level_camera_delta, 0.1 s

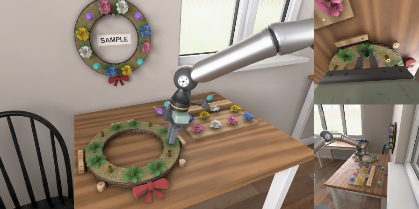R 49 415 559, -18 98 -4, 20 0 -98, 15. Base. Camera 454, 0 45 89, 100 0 0

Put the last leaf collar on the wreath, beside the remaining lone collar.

R500500500500500500512 B500500500
